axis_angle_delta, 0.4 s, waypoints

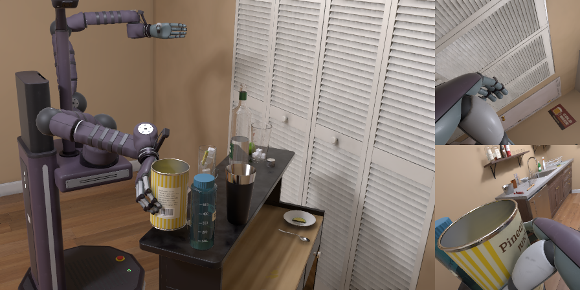R 5 -924 108, 34 -75 -57, -91 -42 1, 101, tips 14 -14 141, 20 102 140, 3 103 141, -13 103 136, -27 96 121. L 492 37 457, -8 -99 10, -100 8 -4, 114, tips 15 24 137, 21 -109 141, 4 -109 141, -13 -110 136, -28 -111 118. Camera -572 -2038 742, 51 78 -35, 85 -53 5

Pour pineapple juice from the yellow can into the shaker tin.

right position: 1.6 3.1 6.5; rotation: 0.37 0.93 -0.06 13.6; gripper: 8.7; thumb: 0.2 3.1 0.4; index: 0.0 -2.5 0.0; middle: 0.1 -1.5 -0.1; ring: 0.1 -0.5 0.0; little: 0.0 0.0 0.0
left position: 0.0 0.0 0.0; rotation: -0.95 -0.01 0.31 0.1
